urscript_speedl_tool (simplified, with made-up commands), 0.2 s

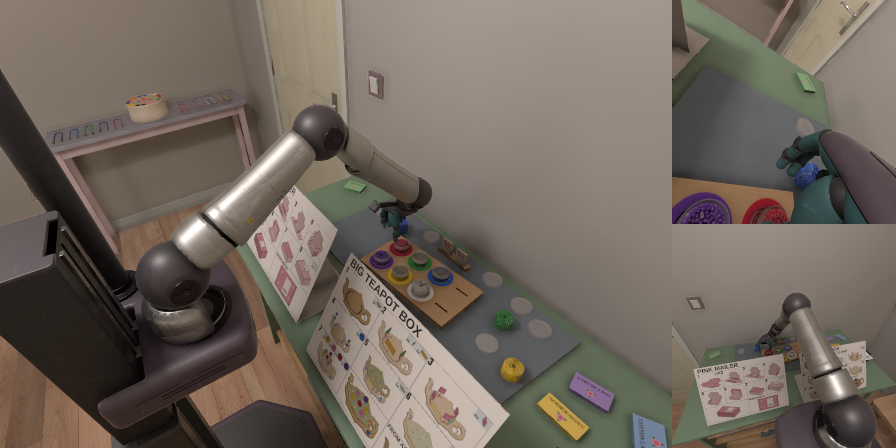R 123 718 851, -2 100 -1, -25 0 97, 55, tips 15 12 124, 24 82 126, 7 82 125, -10 40 66, -22 39 59. Base. Camera 816, -4 62 78, 100 7 0

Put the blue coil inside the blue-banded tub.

speedl(in_tool([-0.142, 0.174, 0.016, -0.01, -0.04, 0.40]), a=5)
rq_move(107)
set_thumb([0.000, 0.000, 0.000])
set_index([0.000, 0.000, 0.000])
set_middle([0.000, 0.000, 0.000])
set_ring([0.000, 0.000, 0.000])
set_little([0.000, 0.000, 0.000])
set_base([0.000, 0.000, 0.00])
